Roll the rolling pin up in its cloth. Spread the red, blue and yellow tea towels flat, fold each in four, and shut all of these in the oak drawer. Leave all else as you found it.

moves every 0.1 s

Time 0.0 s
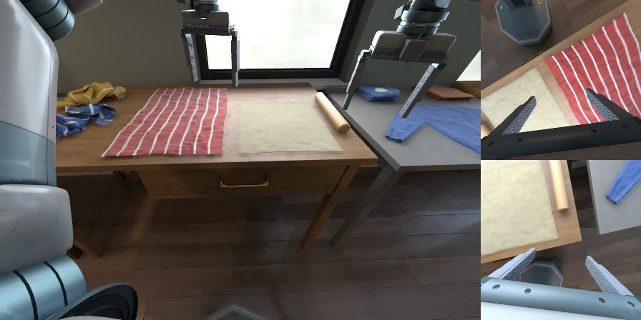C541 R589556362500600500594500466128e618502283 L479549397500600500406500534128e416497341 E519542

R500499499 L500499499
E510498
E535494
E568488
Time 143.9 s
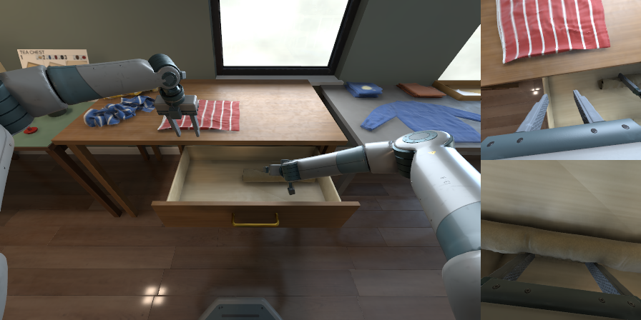C545 R548672405501573569400500501128e607573326 L448609396500597524600500498064e382539325 E500545

R500506506
R500504503
hold
hold
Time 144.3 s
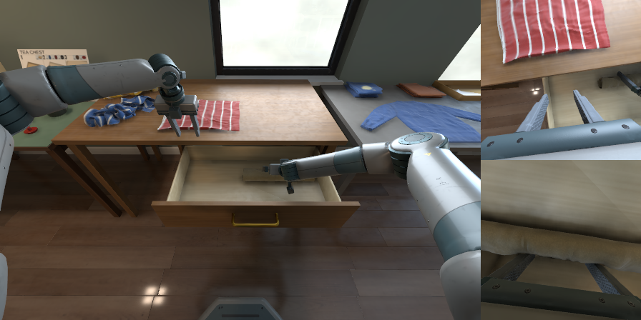C545 R548673408501572569400500502128e606574326 L448609396500597524600500498064e381539325 E500545

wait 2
R501501499
R501500499
R501499500
R500499501
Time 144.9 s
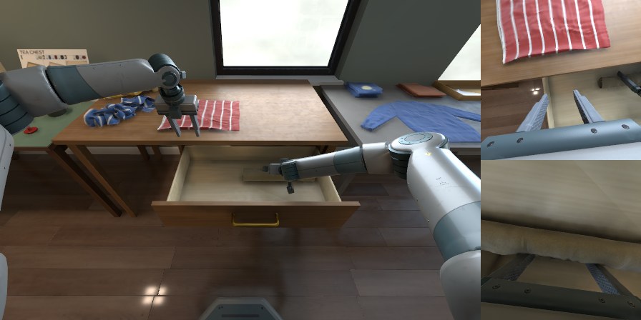C545 R548673408501572569400500502128e606574326 L448609396500597524600500498064e381539325 E500545

R500498502
R500497502
R500496502
R500496502
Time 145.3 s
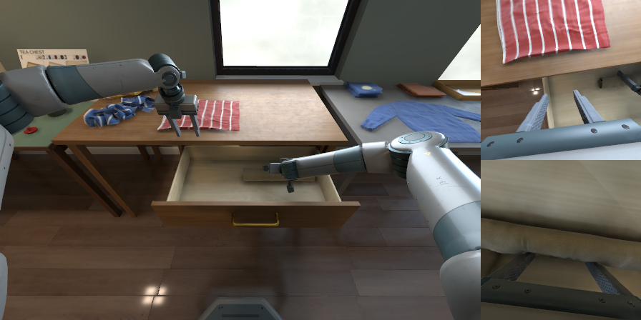C545 R548673409501572569400500502128e606573326 L448609396500597524600500498064e381539325 E500545

R500496502
R500496502
R500496502
hold
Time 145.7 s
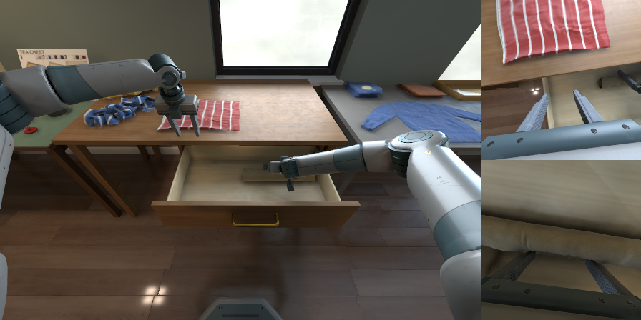C545 R548672410501572569400500501128e605573326 L448609396500597524600500498064e381539325 E500545

R500497501
hold
hold
hold
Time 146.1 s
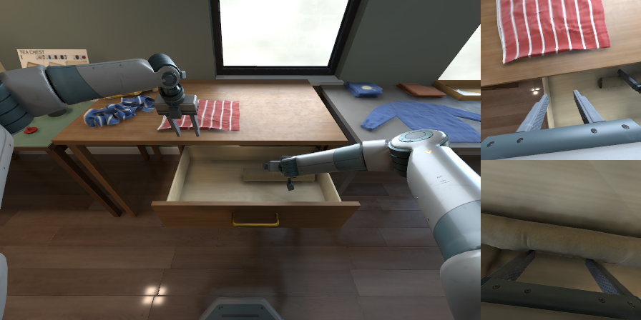C545 R548671410501572569400500502128e605572327 L448609396500597524600500498064e381539325 E500545

R500493499500500500460
R500485499499500500460
R500476498497499500460e501477504
R500470496494497500500
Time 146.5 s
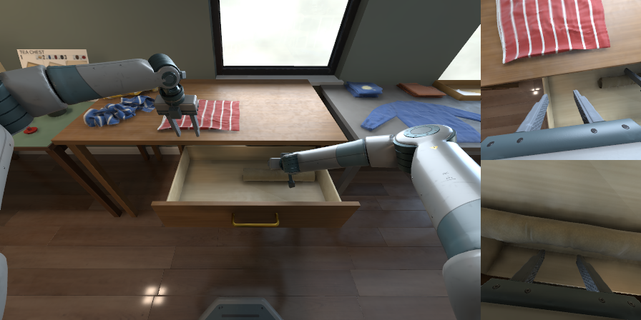C545 R547666410501573568400500501080e606569327 L448609396500597524600500498064e381539325 E500545

R500469490490493499500
R500470482487490498500
R499472475485487498500e512462496
R500476470484486498500e513468494 Le503501502
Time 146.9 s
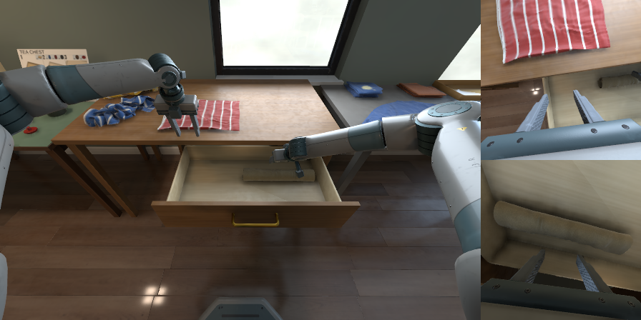C545 R548656404495583556401502489080e610555327 L448609396500597524600500498064e381539325 E500545

R500482472485485498500e512478494 Le503500502
R499487476486485497500e508485495
R499492481489483495500
R499495486492482493500
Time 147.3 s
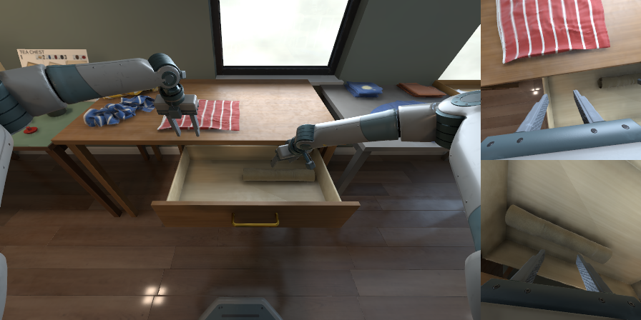C545 R547652396489591541405503470080e613548324 L448608396500597524600500498064e381538325 E500545

R499496489494481491500
R499497490495482491500
R499497491496482491500e491496505
R500498492496482491500e495503503
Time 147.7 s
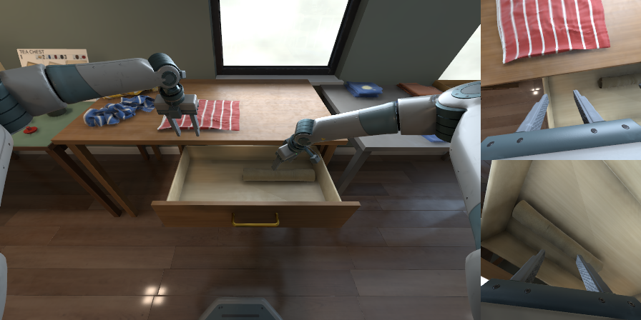C545 R547651393491594534414510450080e611544325 L448608396500597524600500498064e382538325 E500545

R500498493496481491500e492504505
R500499493495481490500
R499498494495481491500
R499499495496481491500
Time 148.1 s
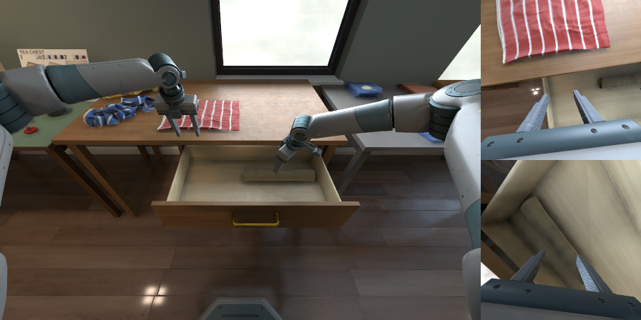C545 R547651391495596526429515431080e609544327 L448609396500597524600500498064e381538325 E500545

R500499496497481491500
R501500497498481492500
R500500499499481493500
R501502500500480493500
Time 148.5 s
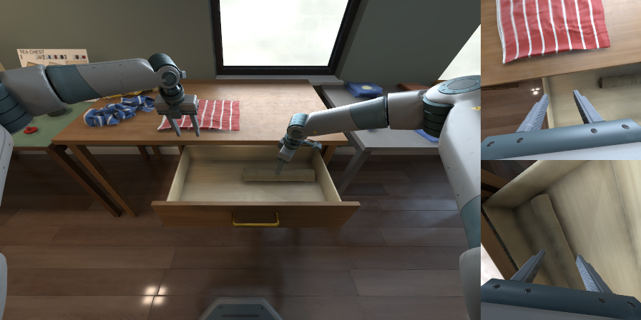C545 R547651391498597523449519416080e606543328 L448609396500597524600500498064e381538325 E500545

R500503500501480494500
R501505500502480494500
R500506501502480494500
R500507502501480494500
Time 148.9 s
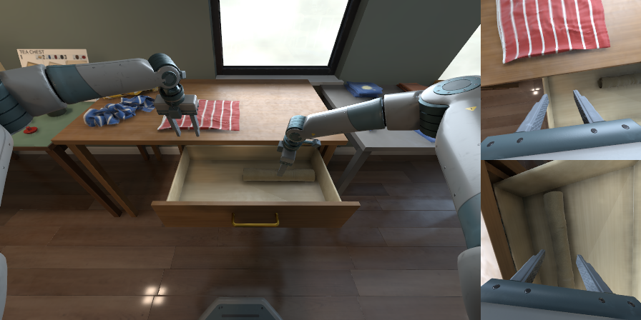C545 R547653391500597525472524407080e605543329 L448609396500597524600500498064e381538325 E500545

R500508503501481494500
R500508503501482495500e498515502
R500507503501485495500e499514501
R501505502501488497500
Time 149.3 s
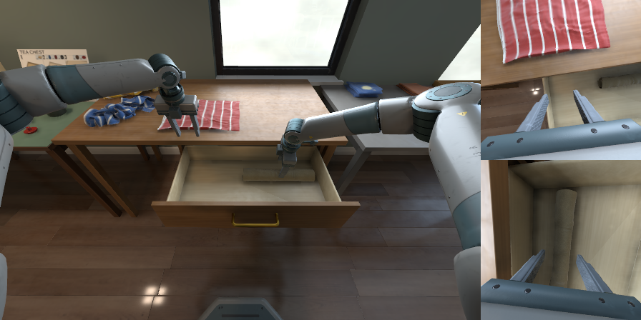C545 R547656393501597525494525403080e604547329 L448609396500597524600500498064e381538325 E500545

R501503500501493498500
R500500500
hold
hold
R500503500
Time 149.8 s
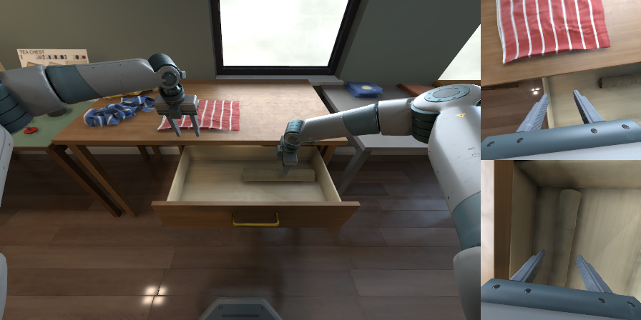C545 R547657393500597526498526403080e604548330 L448609396500597524600500498064e381538325 E500545

R500508501
R500516503
R500521504500499500500
R500525505
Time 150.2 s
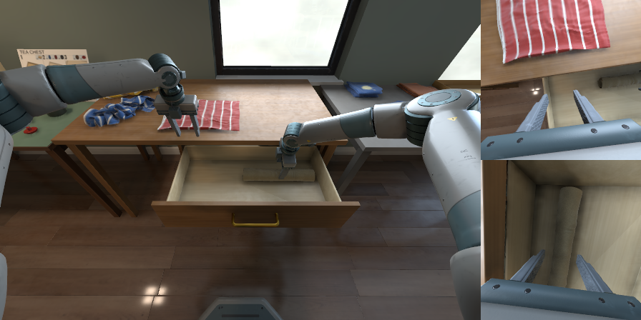C545 R547662394501597526498526403080e603551330 L448609396500597524600500498064e381538325 E500545

R500526505
R500525505
R499523505
R499519504
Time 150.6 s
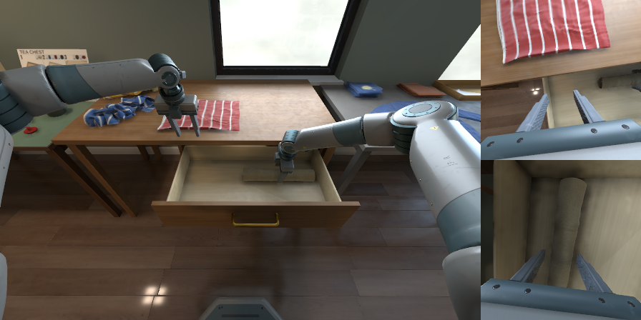C545 R547671396500597525499525403080e600558331 L448609396500597524600500498064e381538325 E500545

R500516503
R501512502
R500508501
R500504500
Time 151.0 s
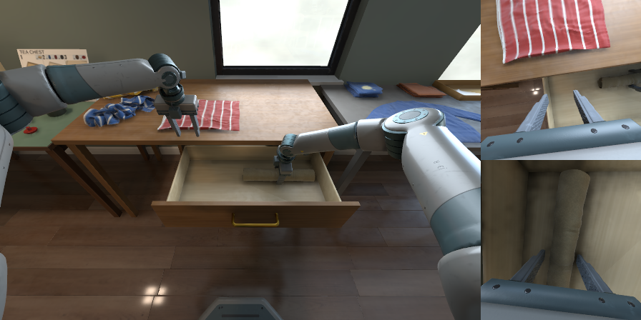C545 R547676397500597526499526403080e598562332 L448609396500597524600500498064e381538325 E500545

hold
hold
R500499499
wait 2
R500499499500500500460
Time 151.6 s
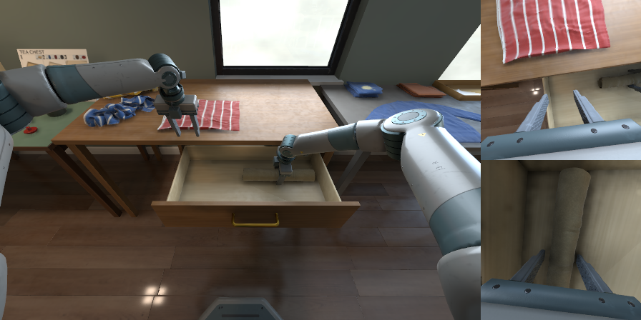C545 R547676397500597526499526403080e598562332 L448609396500597524600500498064e381538325 E500545

R500499499500500500460
R500499499500500500460
R500499500500500500490
R500499500500500500490
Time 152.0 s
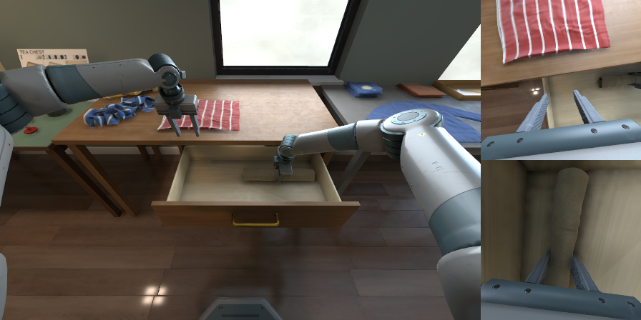C545 R547677397500597525499525403048e598562332 L448609396500597524600500498064e381538325 E500545

R500499499501500500490
hold
hold
R500499499500500500500
hold
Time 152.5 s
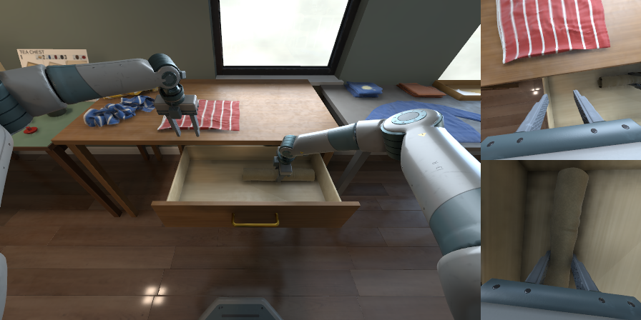C545 R547677397500597526499526403048e598562332 L448609396500597524600500498064e381538325 E500545

hold
hold
R500494499499500500500
R500490497
R501483494497500500500
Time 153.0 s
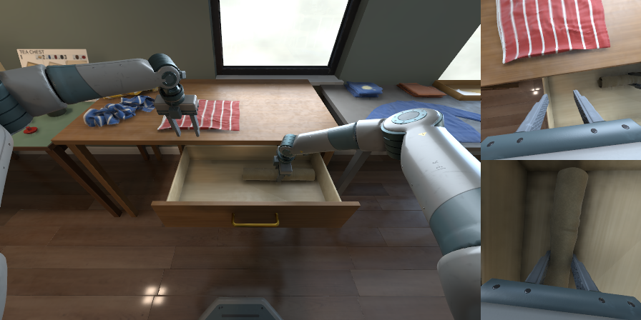C545 R547676397500597525499525403048e598562332 L448609396500597524600500498064e381538325 E500545

R501478490496500500500
R501475484492500500500e503486500
R502477479489500500500e502486500
R503480474488500500500e501489501
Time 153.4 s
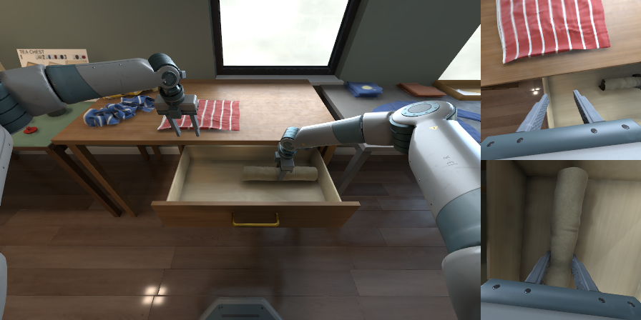C545 R547669392500599517499517401048e600557331 L448608396500597524600500498064e381538325 E500545

R503483472488500500500e503491499 Le502503502
R502486470488500500500
R502488469488500500500
R502492468488500500500
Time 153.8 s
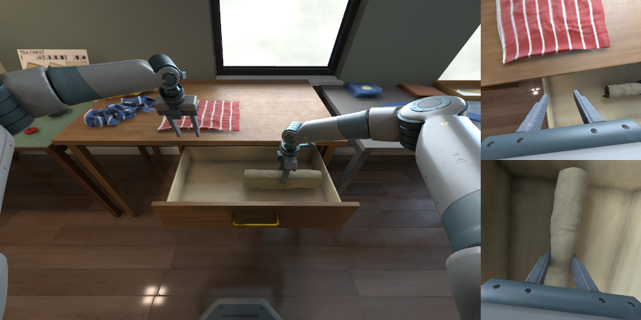C545 R548665383500600503499503400049e602554331 L448609396500597524600500498064e381539325 E500545

R502494467488500500500
R503497467487500500500
R503499467487500500500
R502501467487500500500
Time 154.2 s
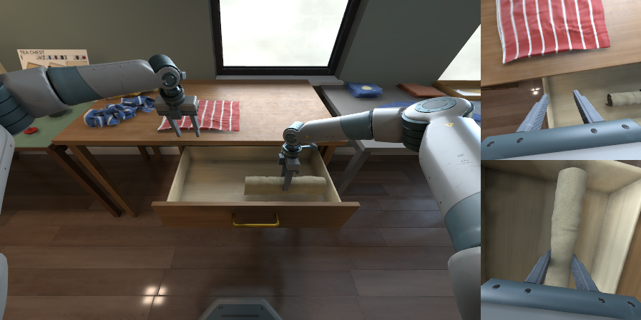C545 R549664372500599488499488401048e603555330 L448609396500597524600500498064e381539325 E500545

R502502467487500500500
R501504467487500500500
R502506469488500500500
R501510472491500500500e497510501
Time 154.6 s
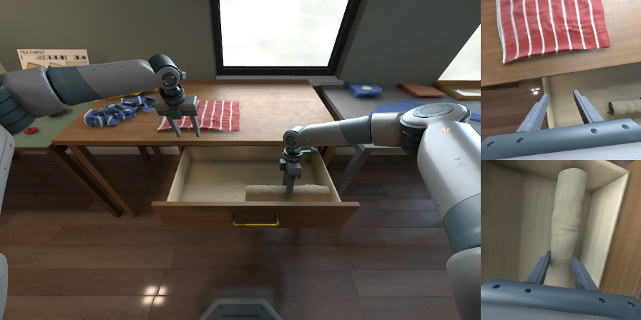C545 R549666361500596473499473404048e604558329 L448609396500597524600500498064e381539325 E500545

R501514476493500500500
R501515479495500500500
R501515482
R500512485498500500500
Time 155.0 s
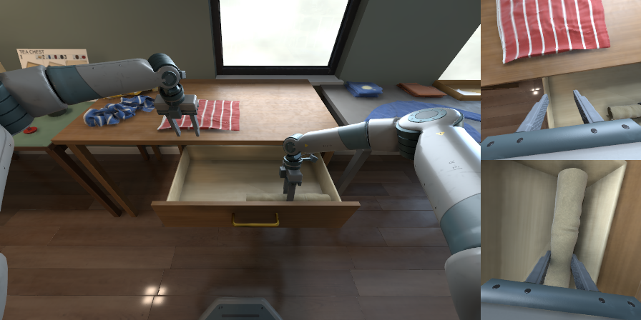C545 R549671353500594466499466406048e604560329 L448609396500597524600500498064e381539325 E500545

R500510488
R500507491
R500505493
R500502495
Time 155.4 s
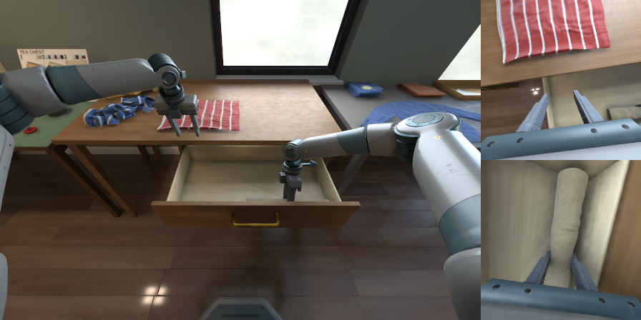C545 R549674350500594465499465406048e604563329 L448609396500597524600500498064e381539325 E500545

hold
hold
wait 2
R500499499
R500500499
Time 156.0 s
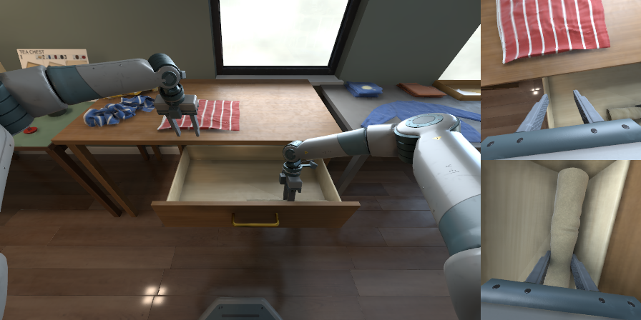C545 R549675349500594465499465406048e604563329 L448609396500597524600500498064e381539325 E500545

R500501498
R500501498
R500501498
R500501498
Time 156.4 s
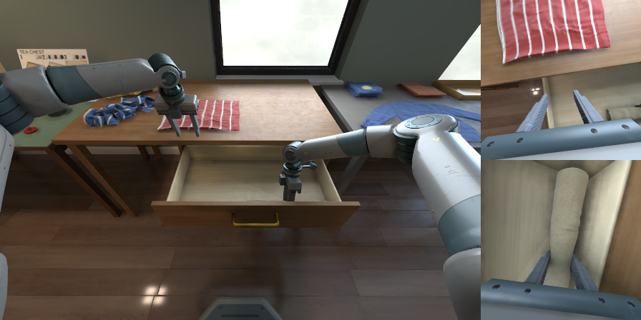C545 R549676349500594466499466406048e604564329 L448609396500597524600500498064e381539325 E500545

hold
hold
hold
R500500499500500500510
R500500500500500500505
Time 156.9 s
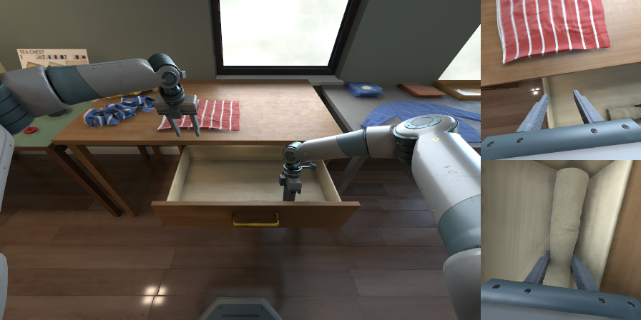C545 R549676349500594466499466406058e604564329 L448609396500597524600500498064e381539325 E500545

R500500501
R500498502
R500499501
hold
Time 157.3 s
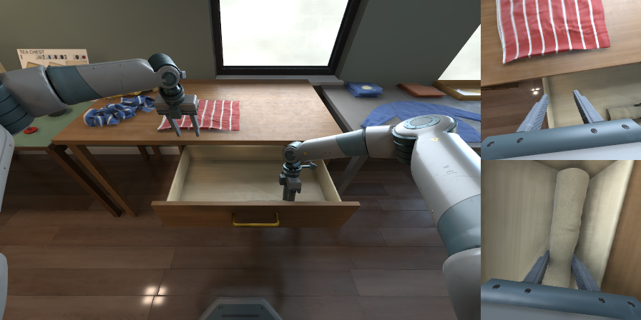C545 R549676350500594465499465406053e604564329 L448609396500597524600500498064e381539325 E500545

hold
hold
hold
R500499500501500500508
R500498502
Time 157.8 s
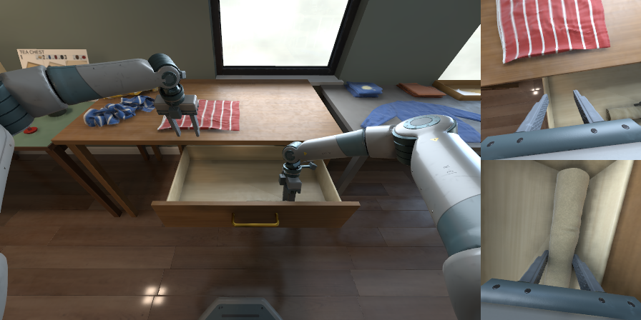C545 R549676350500594466499466406061e604564329 L448609396500597524600500498064e381539325 E500545

R500498504
R500497504
R500494504
R500491503
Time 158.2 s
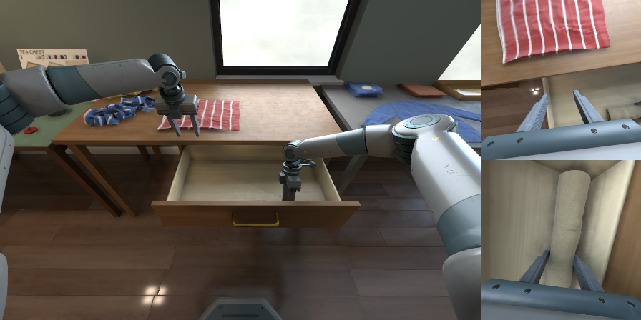C545 R549675351500594466499466406061e604564329 L448609396500597524600500498064e381539325 E500545

R500492502
hold
hold
hold
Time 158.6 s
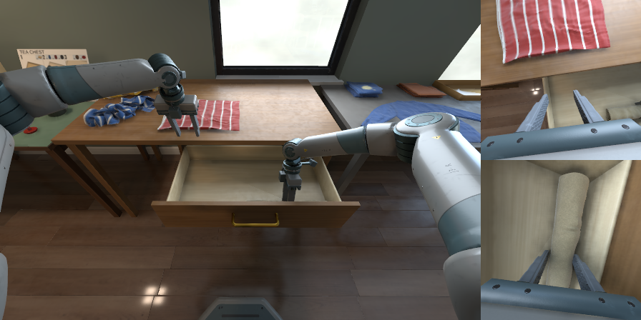C545 R549674352500594466499466406061e604563329 L448609396500597524600500498064e381539325 E500545

R500496501500500500509
R500492502
R500486503
R501483503
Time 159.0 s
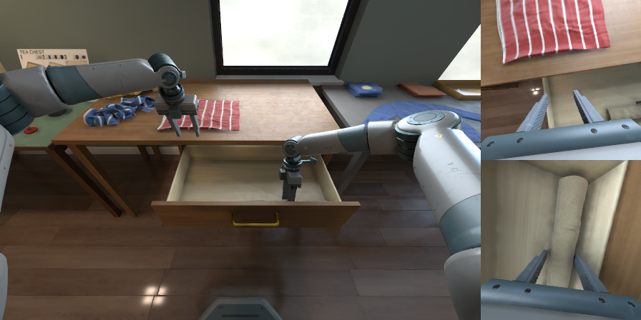C545 R549671353500594466499466406070e604562329 L448609396500597524600500498064e381539325 E500545

R501480505501501500500
R500479506502502500500
R500478506503502500500
R499479505503502500500
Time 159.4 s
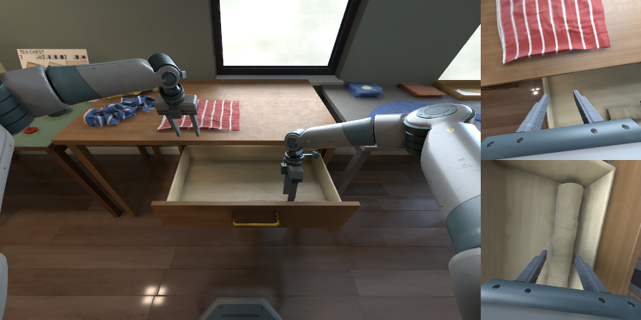C545 R549664355499595468497468405070e606557329 L448609396500597524600500498064e381539325 E500545

R500482504503502500500e503487499
R500486504502502500500e499490501
R500492501
hold
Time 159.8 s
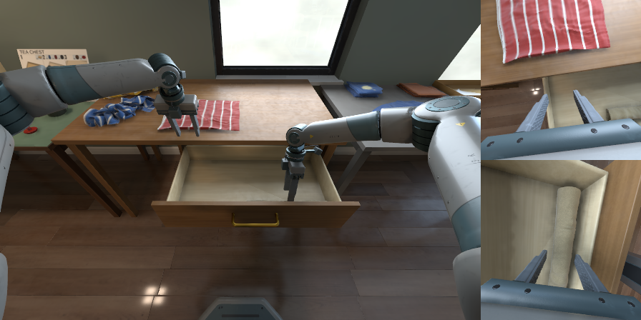C545 R549660356499596471495471405070e607553328 L448608396500597524600500498064e381539325 E500545

hold
R500499499
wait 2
R498492500501503500493
R497485502502507499500
